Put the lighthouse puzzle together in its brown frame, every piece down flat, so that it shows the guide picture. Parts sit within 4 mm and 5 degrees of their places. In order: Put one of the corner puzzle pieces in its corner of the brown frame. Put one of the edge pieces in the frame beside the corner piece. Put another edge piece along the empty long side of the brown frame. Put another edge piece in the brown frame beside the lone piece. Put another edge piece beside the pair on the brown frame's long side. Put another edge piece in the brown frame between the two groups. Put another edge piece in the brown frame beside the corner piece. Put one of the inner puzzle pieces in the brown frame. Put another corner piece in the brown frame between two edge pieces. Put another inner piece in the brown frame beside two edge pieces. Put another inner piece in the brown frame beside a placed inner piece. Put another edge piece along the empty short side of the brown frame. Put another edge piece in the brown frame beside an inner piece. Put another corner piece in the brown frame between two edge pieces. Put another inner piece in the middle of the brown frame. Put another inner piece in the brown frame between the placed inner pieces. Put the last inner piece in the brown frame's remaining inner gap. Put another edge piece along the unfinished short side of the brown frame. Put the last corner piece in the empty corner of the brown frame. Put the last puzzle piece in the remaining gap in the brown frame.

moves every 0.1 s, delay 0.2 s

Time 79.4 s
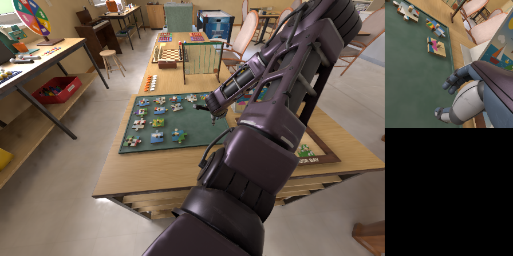C548 R523611362500600500535500594031t512518605i520561606m505561605r492534555l482533550e554514320 E440548

R446500525501472501500
R445500525500471501500
R445500525500471500500e484521518
R445500525500471500500e480523519
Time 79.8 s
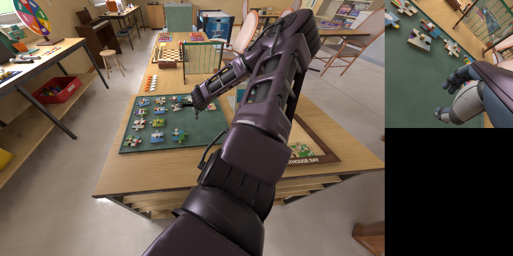C548 R501611372500600500495500600031t512518605i520561606m505561605r492534555l482533550e549521328 E440548

R445500525501472501500e478523518
R447499525500472501500e471517517
R451500523500473501500e460507515
R452500522500475501500e453501512
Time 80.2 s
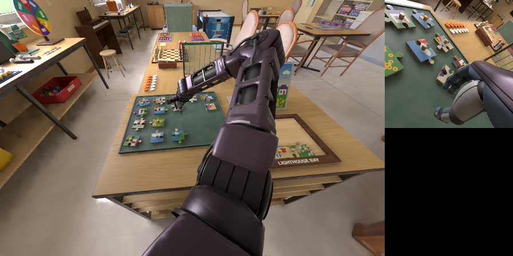C548 R478611383501600500456501590031t512518605i520561606m505561605r492534555l482533550e541530335 E440548

R452500521501476501500e459513511
R454500520502477501500
R465502516501481502500
R477503511500487502500
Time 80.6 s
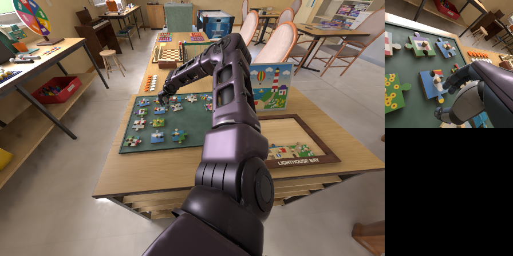C548 R459612392502600499427502568031t512518605i520561606m505561605r492534555l482533550e524533341 E440548

R488502506500493502500
hold
hold
hold
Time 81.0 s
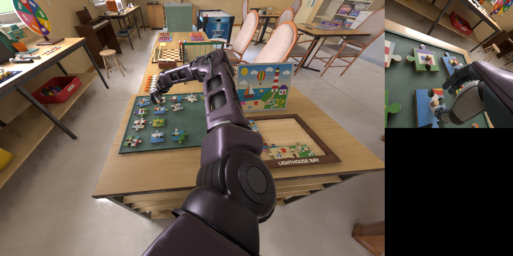C548 R450613396500600499417501555031t512518605i520561606m505561605r492534555l482533550e516542343 E440548

hold
hold
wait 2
R501505499t500505500i500494500m500495500
R502511499e496502500
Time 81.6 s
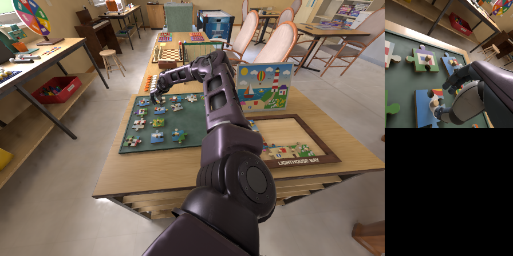C548 R450613396500600500417500555031t512518605i520561606m505561605r492534555l482533550e516543343 E440548

R501515498t500505500i500493500m500495500e491500500
R500515498t500505500i500493500m500495500e487497499
R500512498i500493500m500495500e487497499
R500507499501500500500t500504500i500493500m500495500e491498499
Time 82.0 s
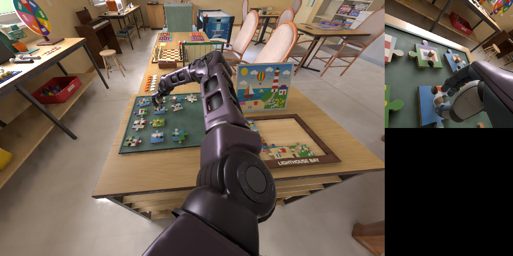C548 R451618396500600500417500555019t512523605i520554606m505556605r492534555l482533550e514543343 E440548

R501503499t500504500i500493500m500495500e496500500
Rt500505500i500493499m500495500
Rt500505500m500494500
Rt500501499i499497499m500498499
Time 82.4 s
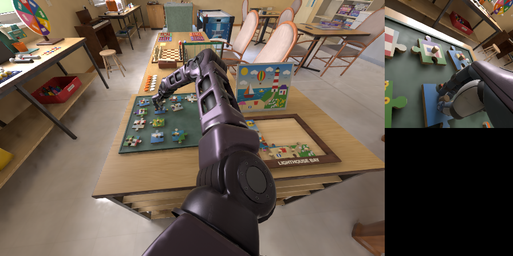C548 R451621396500600500417500555007t513528605i521546606m505550606r492534555l482533550e510542343 E440548

Rt501505498i499497499m500498498r500500499
Rt501506498r500500498l501500498
Rm500497499
R500496499r500500498
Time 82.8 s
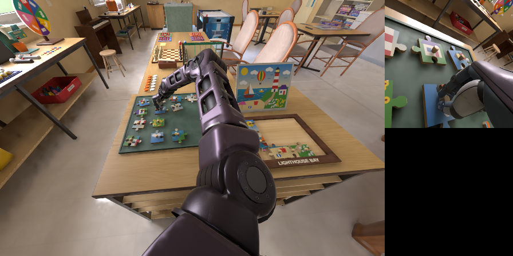C548 R451621396500600500417500555005t512528604i520543606m506548605r492534555l482533549e510542343 E440548

R500491499
R500483498r500500498l500500499
R500473498
R500465498
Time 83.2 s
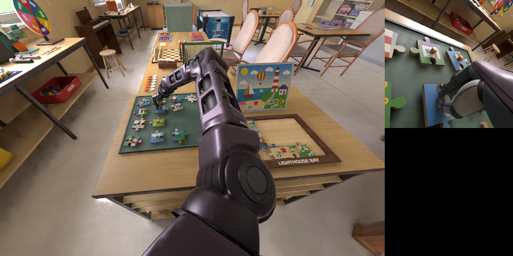C548 R451619396500600500417500555004t513529604i521543606m506548606r492534553l483533548e510541343 E440548

R500462499
R500464498
R500466499
R500473498
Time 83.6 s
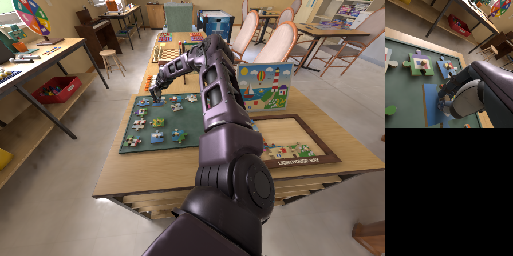C548 R451605396499600500417499555004t513529604i521543606m506548606r492534552l482533547e513533341 E440548

R500481498
R500490499
R500495499
hold
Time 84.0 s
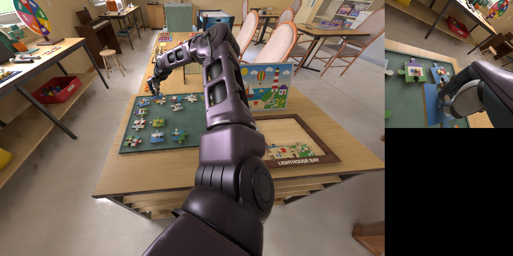C548 R451595396500600500417499555004t513529604i521543606m506548606r492534552l482533547e515528340 E440548

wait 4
R500500498
hold
hold
hold
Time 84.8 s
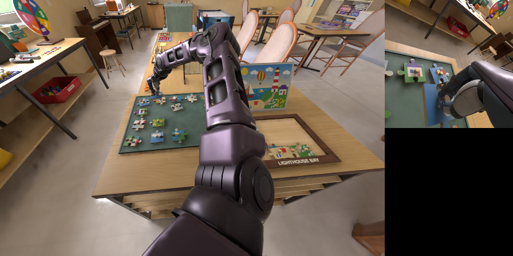C548 R451595396500600500417500555004t513529604i521543606m506548606r492534552l482533547e515527340 E440548

hold
R501497499
R503494499e500496499
R506490499e503494498
R508487499e508495498
R512484500m499496498l500501499
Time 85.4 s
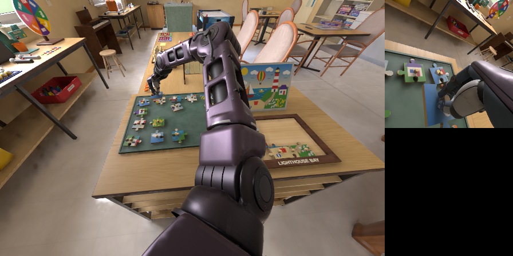C548 R451594396500600500417500555004t513529604i521543606m506548606r492534552l482533547e515527339 E440548

R515482500
R517479499500501499500
R520478499
R522477499500502500500
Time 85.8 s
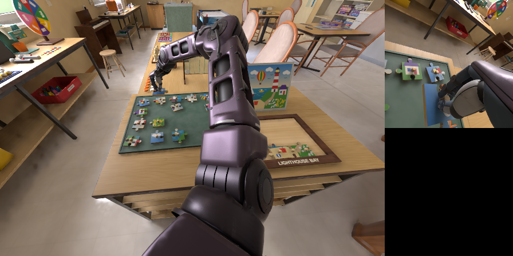C548 R456588396499600500417499555004t513529604i521543606m505548605r492534551l482534546e520524338 E440548

R525477499500502500500
R528477498500503500500
R530478496500503499500
R531480496500503499500
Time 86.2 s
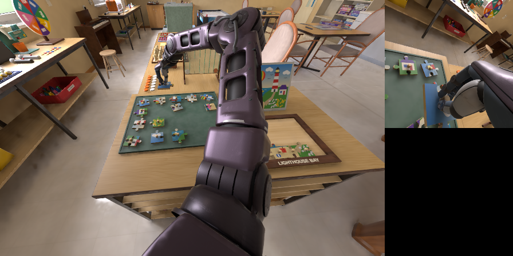C548 R465579396500600500418500557004t513529604i521543606m505548605r492534551l482534546e528521335 E440548

R532482495500503499500
R533484494500504500500
R535485493500505500500e529501488
R536487492499505499500e530504487
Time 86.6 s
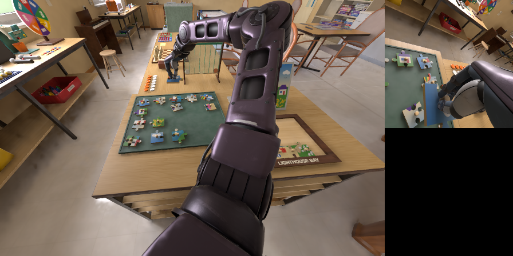C548 R477571395500600501421500561004t513529604i521543606m505548605r492534551l482534546e539518331 E440548

R536491491499505499500e529505486
R537494490500505499500e529505484
R538497488500505499500e530506482
R537500486499505499500e529509482
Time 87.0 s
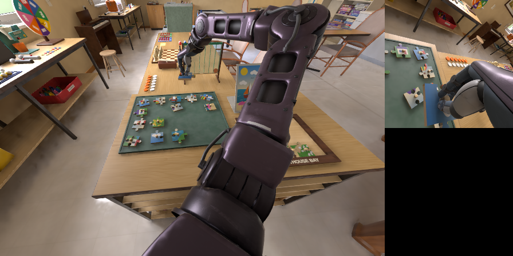C548 R492566392500600500425500566004t513529604i521543606m505548605r492534551l482534546e551519325 E440548

R536504485499506499500e529512481
R533508484500506499500t499505499e529516481
R530513482500505500500e528519481
R526516482500504500500e526523482
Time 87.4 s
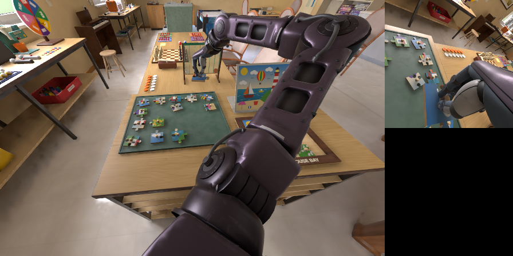C548 R507566387500600500430500572004t513529604i521543606m505548605r492534551l482534546e563522318 E440548

R520519482499503499500e522526485
R513519482499503499500e519530488
R507520483e516531490
R502520484e512531493
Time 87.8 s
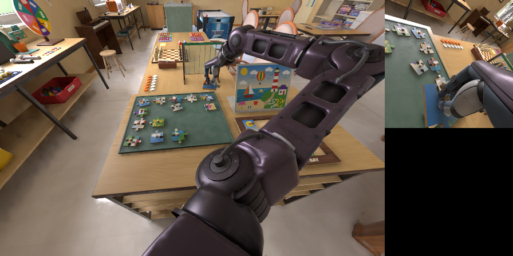C548 R518573380499600500435499576004t512529605i520543605m505548605r492534551l482534546e574531310 E440548

R498519485e509532495
R495517487e505533499
R492515488e503530500
R489513489
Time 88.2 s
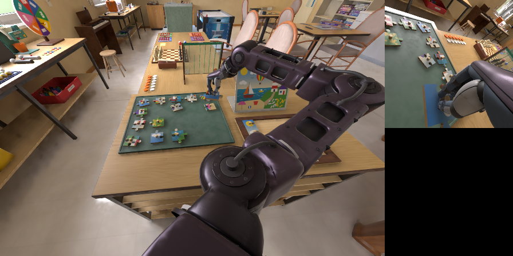C548 R521581374500600500436500577004t512529605i520543605m505548605r492534551l482534546e580544306 E440548

R488511490500499500500
R488509492
R488507493500499500500
R489505494
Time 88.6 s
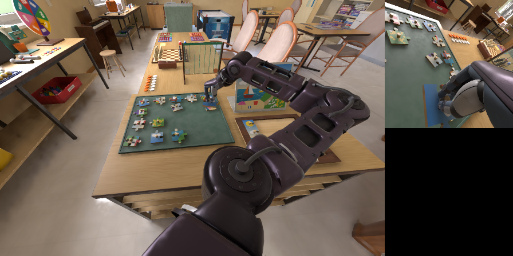C548 R517587369500600500436500576004t512529605i520543605m505548605r492534551l482534546e581552306 E440548

R490504495500498500500e492543508
R492503496e492547508
R492501497e492530507
R495501497
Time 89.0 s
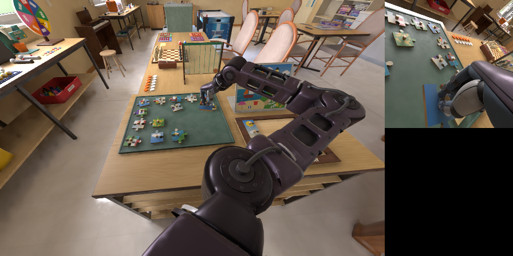C548 R514589367500600500435500576004t512529605i520543605m505548605r492534551l482534546e580557308 E440548

R497500498t501506498
hold
hold
hold
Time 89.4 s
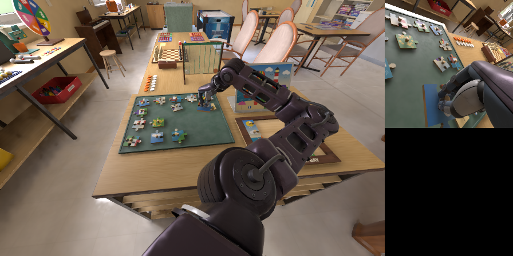C548 R511590366500600500434500575004t512529605i520543605m505548605r492534551l482534546e578564309 E440548

hold
R498499500
hold
R498500500
hold
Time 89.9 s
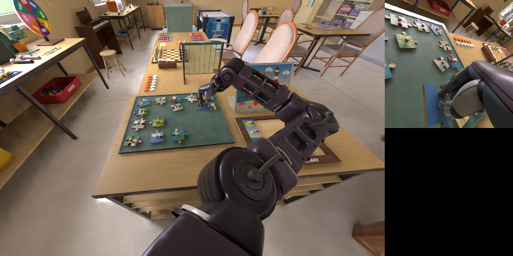C548 R511590366500600500434500575004t512529604i520543605m505548605r492534551l482534546e578564309 E440548

hold
R499493499e500494501
R500492499500501500500e503485499
R505517500500507500500e507484492
R513543500500515499500
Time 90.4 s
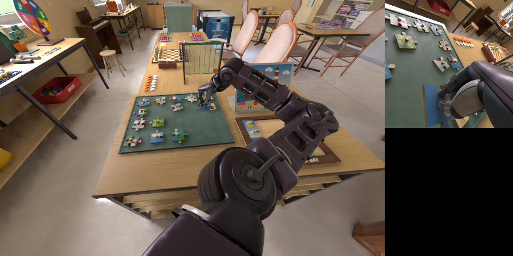C548 R511589366500600500434500575004t512529604i520543605m505548605r492534551l482534546e578563309 E440548

R526537500500527500500
R536516500500538500500e510505481
R542501500500545500500e508495485
R543499500500548500500e507476490
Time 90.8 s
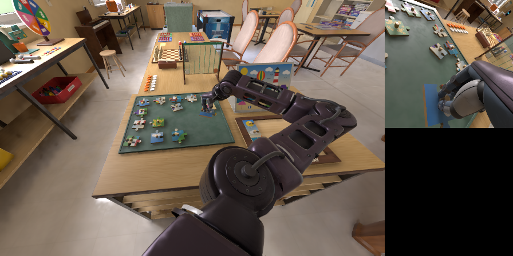C548 R517600367500600500451500587004t512529604i520543605m505548605r492534551l482534546e582559304 E440548

R544499501500549499500e502462497
R544499502500548499500e497459503
R544499502500548499500e492459508
R545499501500549499500e488458511
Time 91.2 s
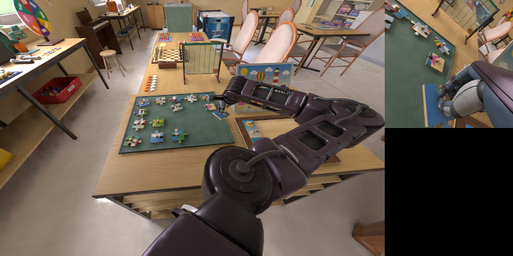C548 R535600367499600499516501599004t512529604i520543605m505548605r492534551l482534546e584551300 E440548

R544500501500549499500e483461515
R544500501500549499500e479464518
R544500501500549499500e477469520
R544501501500549499500e474475523
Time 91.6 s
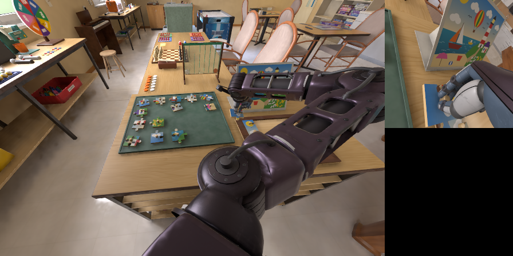C548 R554601368499600500575501566004t512529604i520543605m505548605r492534551l482534546e580535303 E440548

R543502501500548499500e472482525
R543504501500547500500e472491528
R539508501500543500500e474502530
R534513501500538499500e477512529
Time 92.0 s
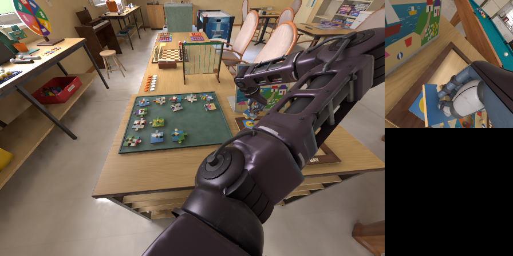C548 R573602368499600500600501502004t512529604i520543605m505548605r492534551l482534546e570524312 E440548

R525522501500528499500e481521527
R515527500500517499500e485523522
R507519500500508500500e491517513
R502507499
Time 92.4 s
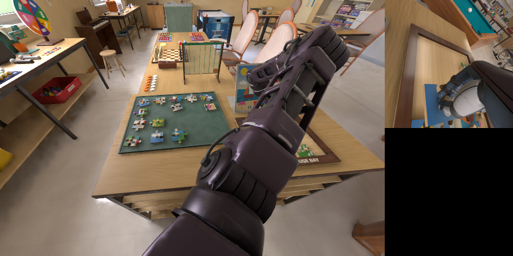C548 R588608369499600500586500449004t512529604i520543605m505548605r492534551l482534546e560527323 E440548

hold
hold
hold
R498501500500500499500
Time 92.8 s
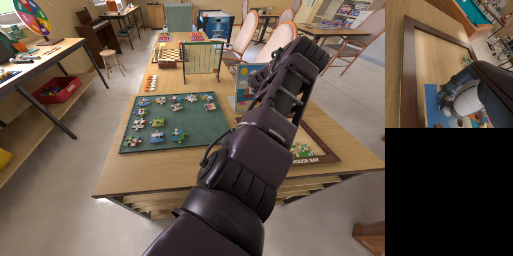C548 R590613369499600500582501443004t512529604i520543605m505548605r492534551l482534546e558531326 E440548

R498503499500499498500
R498505499
R498505499501499499500
R499505499501499499500e496502504
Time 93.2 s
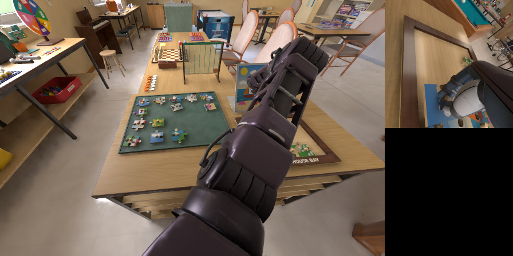C548 R590613369501600500583499444004t512529604i520543605m505548605r492534551l482534546e558531327 E440548

R499505498
R499505499500500499500
R499505499
R499505499
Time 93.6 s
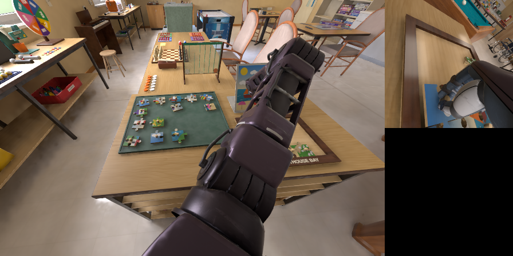C548 R590616369502600500583499445004t512529604i520543605m505548605r492534551l482534546e557532328 E440548

R499504499
R499502500
R499502500
R499504499
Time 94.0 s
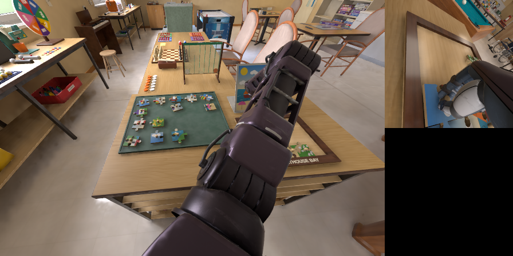C548 R589618369502600500583498445004t512529604i520543605m505548605r492534551l482534546e557533328 E440548

R499505499500499500500
R499503500
R498501500
hold
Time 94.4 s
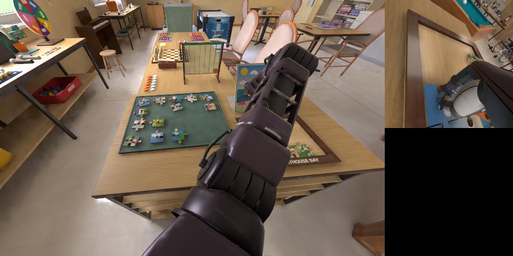C548 R590620369502600500583498445003t512529604i520543605m505548605r492534551l482534546e556535329 E440548

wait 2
Rt500503499i500499499m500498499
R499498499t500501500i500499500m500499500
Rt500498500i500502500m500502500
Rt500496500i500504500m500504500
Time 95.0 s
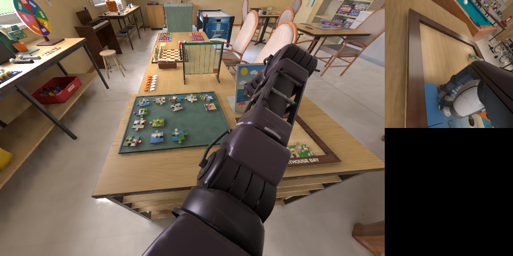C548 R589620369502600500584498445004t512529604i521543605m505548605r492534551l482534546e556535329 E440548

Rt500490500i500515500m500511500r500500501l500500501
R499497499t500489500i501517500m500512500r500500502
R499491499t500493500i499513500l500500501
R498486499500499499500m500503500r500500502l500500501
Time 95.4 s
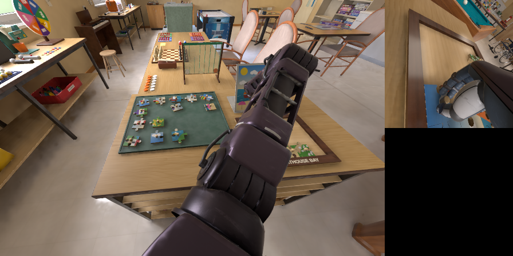C548 R589620369502600500584498445019t512522605i521552606m505556606r492534552l482534546e556535329 E440548

R491483499500493499500l500500501
R479483499499485500500r500500502l500500501
R461487498499472500500l500500501
R446491498499461500500l500499502e489469492
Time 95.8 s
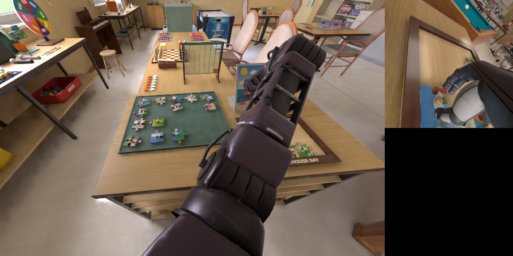C548 R587615369503600500587498451031t512517605i520561605m505561605r492534554l482534548e556530327 E440548

R437495497499454500500
R435497495499452501500
R434498494499452501500
R434499494498452501500
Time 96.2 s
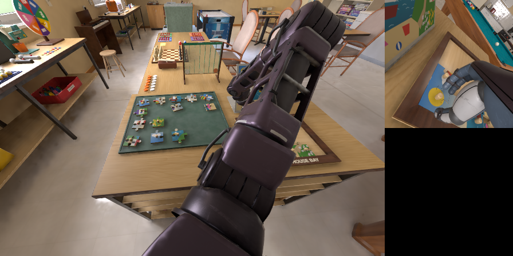C548 R565611368503600500600497506031t512517605i520561605m505561605r492534555l482533550e553518324 E440548

R434500493498451501500
R434500492499451501500
R434500491499451501500
R435500491499451500500
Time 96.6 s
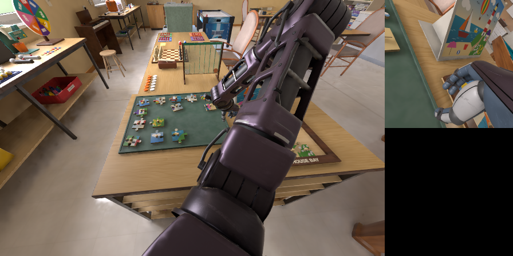C548 R538611365502600500573498569031t512517605i520561605m505561605r492534555l482533550e550513322 E440548

R435501491499451500500
R436500490499452501500
R435500489499451501500e493508509
R436500488499451501500e489507511
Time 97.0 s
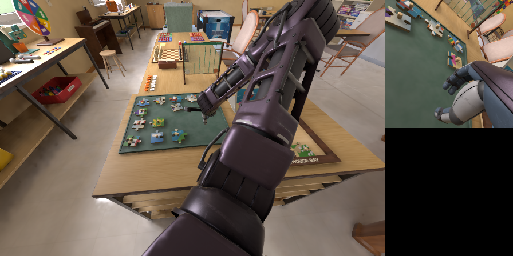C548 R512611362502600500511500599031t512517605i520561605m505561605r492534555l482533550e549514324 E440548

R436501488499451501500e485508513
R436501488499451501500e478507514
R436500487500451501500e467503515
R436500486500451501500e455498514
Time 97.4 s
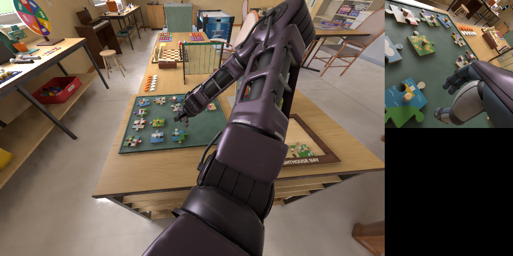C548 R485611356502600500444501583031t512517605i520561605m505561605r492534555l482533550e544517328 E440548

R436499486500451501500
R436500485499451501500
R435500484499451501500
R437501483499452501500
